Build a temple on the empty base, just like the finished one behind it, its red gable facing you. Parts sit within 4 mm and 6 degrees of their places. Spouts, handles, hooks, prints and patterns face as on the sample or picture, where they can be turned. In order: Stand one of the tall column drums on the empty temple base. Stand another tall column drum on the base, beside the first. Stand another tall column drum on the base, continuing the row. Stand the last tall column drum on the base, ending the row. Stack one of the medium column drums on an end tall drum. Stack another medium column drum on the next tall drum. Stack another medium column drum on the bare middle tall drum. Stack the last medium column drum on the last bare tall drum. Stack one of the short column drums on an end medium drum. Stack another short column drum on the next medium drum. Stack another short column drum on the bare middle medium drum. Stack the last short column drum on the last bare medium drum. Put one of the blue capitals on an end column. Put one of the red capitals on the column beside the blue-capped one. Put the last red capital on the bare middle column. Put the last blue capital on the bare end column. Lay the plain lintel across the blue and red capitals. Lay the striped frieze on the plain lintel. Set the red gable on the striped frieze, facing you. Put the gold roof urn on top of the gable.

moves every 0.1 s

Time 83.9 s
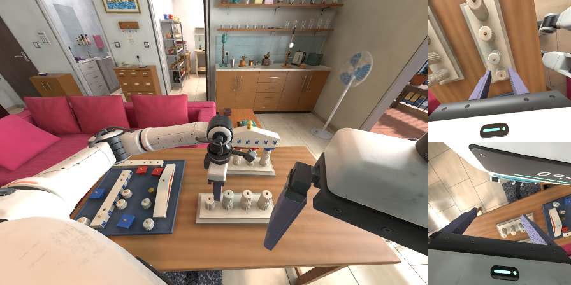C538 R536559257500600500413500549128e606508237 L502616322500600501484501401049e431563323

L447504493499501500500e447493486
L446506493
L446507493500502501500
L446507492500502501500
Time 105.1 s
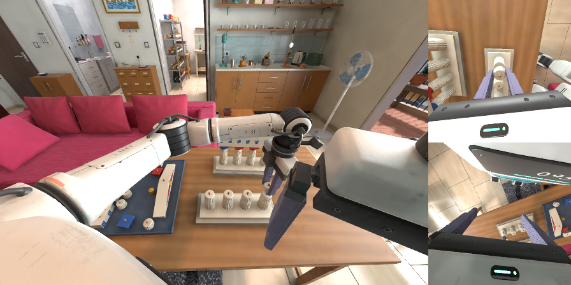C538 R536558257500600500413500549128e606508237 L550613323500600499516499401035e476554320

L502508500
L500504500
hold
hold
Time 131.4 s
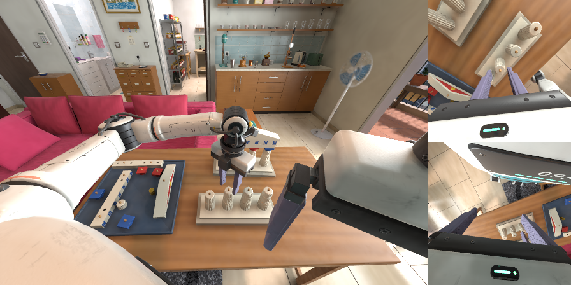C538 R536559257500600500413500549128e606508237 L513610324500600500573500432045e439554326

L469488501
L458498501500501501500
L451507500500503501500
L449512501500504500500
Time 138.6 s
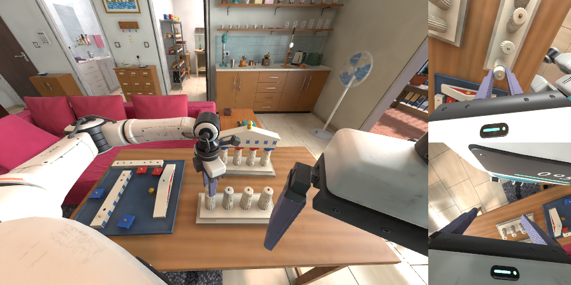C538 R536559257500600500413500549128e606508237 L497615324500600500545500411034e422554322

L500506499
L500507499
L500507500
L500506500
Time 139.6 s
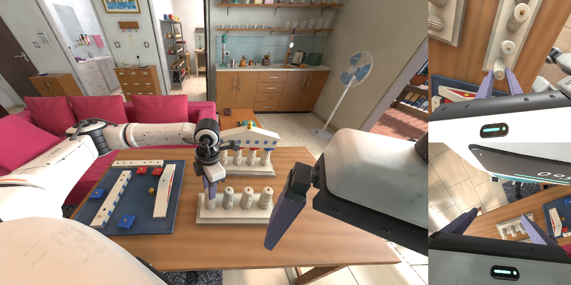C538 R536559257500600500413500549128e606508237 L497619323500600500545500411034e422556322

hold
hold
hold
hold
L500496500
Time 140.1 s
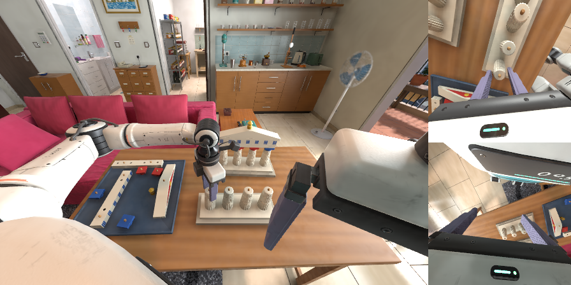C538 R536559257500600500413500549128e606508237 L497620323500600500545500410046e422556322

L500491500
L499484500500500500511
L496479499
L487481498500499501500
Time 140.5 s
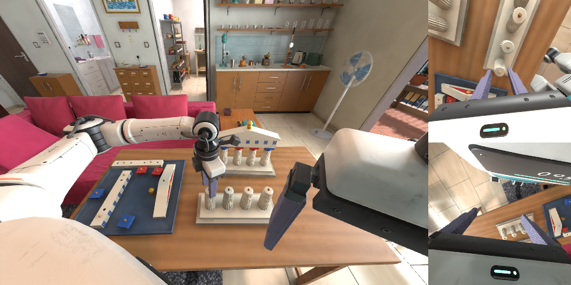C538 R536559257500600500413500549128e606508237 L496613323500600500545500411046e421554322

L476490495500498501500
L465501493500494501500
L457509492499488501500
L455513492498485501500
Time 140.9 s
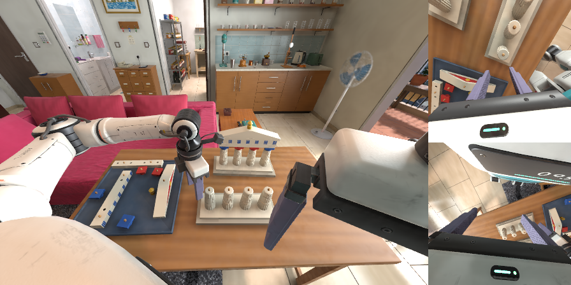C538 R536559257500600500413500549128e606508237 L482612321499600500553501415057e408552317

L457515491498483502500
L459514492499482503500
L459514492498481502500
L459514492498481502500
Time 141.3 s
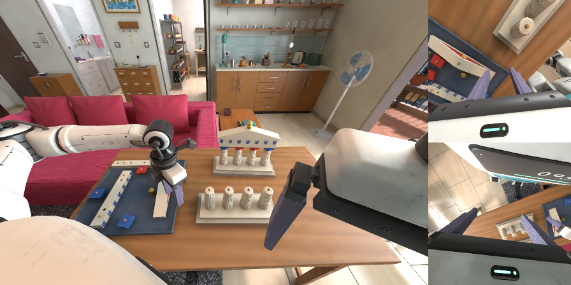C538 R536559257500600500413500549128e606508237 L463619317497600497574500433057e391548305

L459514492498482502500
L460514492498482501500
L460514491498482501500
L460514491498482501500
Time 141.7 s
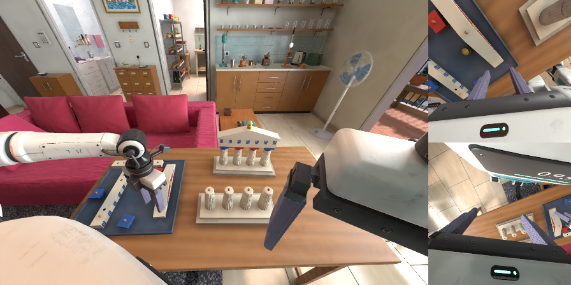C538 R536559257500600500413500549128e606508237 L445625313497600493590500457057e379541290

L460514492498482501500
L459514492498483501500
L457515491498485501500e489485470
L460515492498490501500e492488475
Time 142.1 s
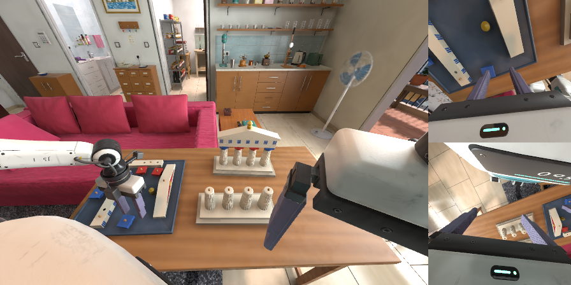C538 R536559257500600500413500549128e606508237 L426632309498599489598500481057e373533277

L470514495499496500500
L481512497500499501500
L492508499
L498504499
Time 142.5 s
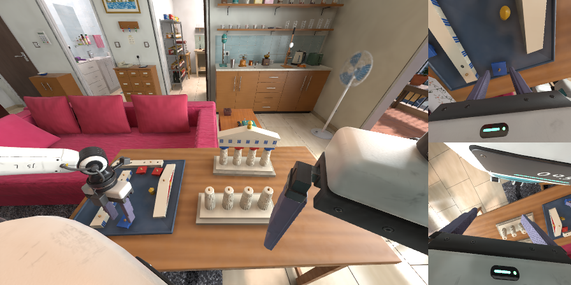C538 R536558257500600500413500549128e606508237 L417637308498599488599501485057e372530273

L500502500500500500500
hold
hold
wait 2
L501503500
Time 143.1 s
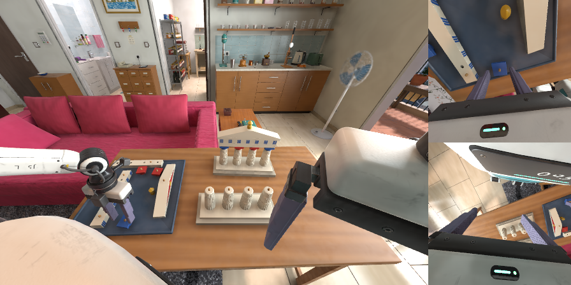C538 R536558257500600500413500549128e606508237 L417637308498599488599501485057e372530273

L501508500500500499500
L500513500
L500515500
L500512500
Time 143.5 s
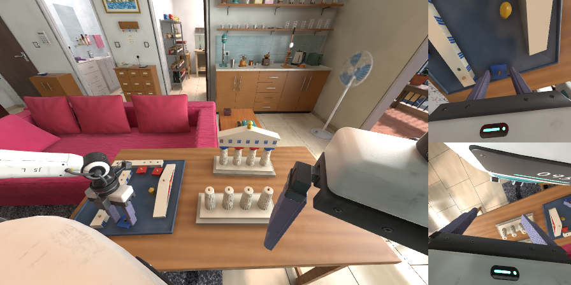C538 R536558257500600500413500549128e606508237 L418642308499599488599500485057e373531275

L500507500
L500503500
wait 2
L500500500500500500471
hold
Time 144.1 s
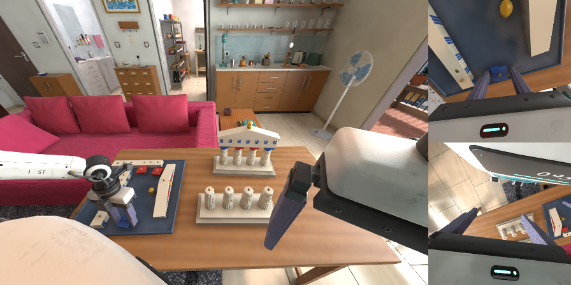C538 R536558257500600500413500549128e606508237 L418644308499599488599500485057e373532277

hold
hold
hold
hold
L501497500
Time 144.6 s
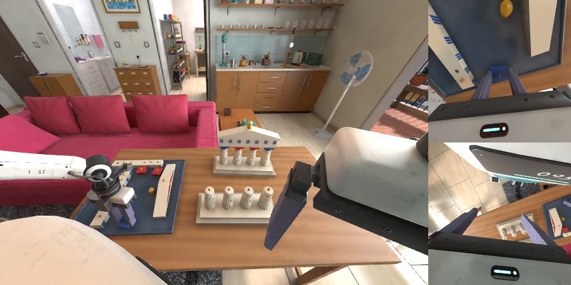C538 R536558257500600500413500549128e606508237 L418644308499599488599500485043e373532277

L502492500
L511487500
L525483500
L537482500
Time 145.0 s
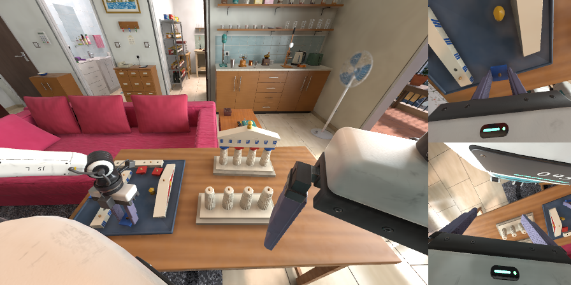C538 R536558257500600500413500549128e606508237 L423639308499599488599500485043e373532277

L546483499500499500500
L551485499
L552486499500498500500
L552487499
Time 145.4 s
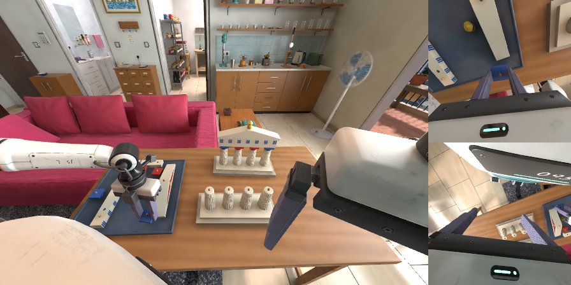C538 R536558257500600500413500549128e606508237 L445632307498599488599500487043e379541290

L552487499499498499500
L552486499499498499500e533519538
L551486500500498500500
L551486500501498500500
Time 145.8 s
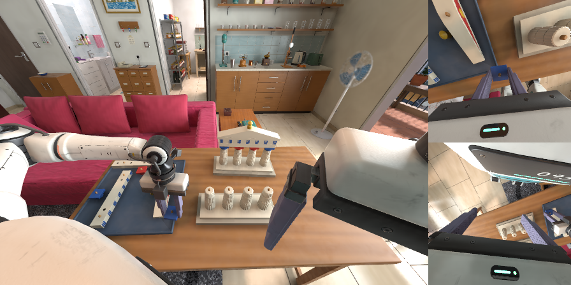C538 R536558257500600500413500549128e606508237 L467626307498599488599500490043e394551307

L552487499500498499500
L552487500500498499500
L552486502500498500500
L552486504500498500500
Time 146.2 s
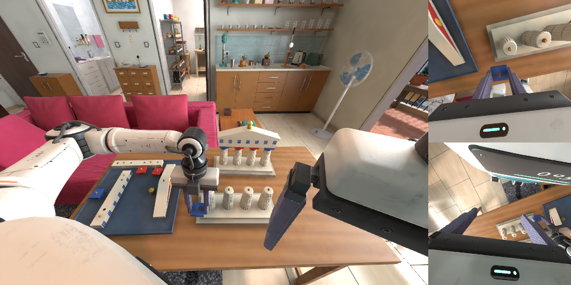C538 R536559257500600500413500549128e606508237 L490620307499599488600500493043e416556320

L552486505500498499500
L552486506500498499500
L551486508500498499500e550493509
L551486511501498499500
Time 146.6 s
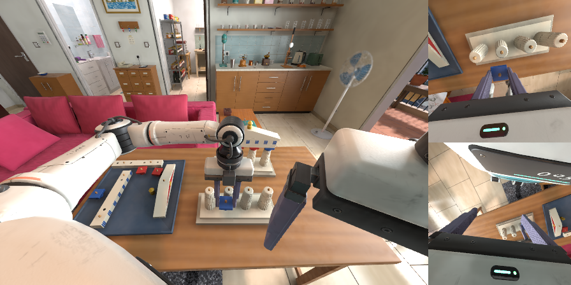C538 R536559257500600500413500549128e606508237 L513614310499599487600500496043e440556326

L550487513501498499500
L549487515500498499500
L549487517500498499500
L546488518
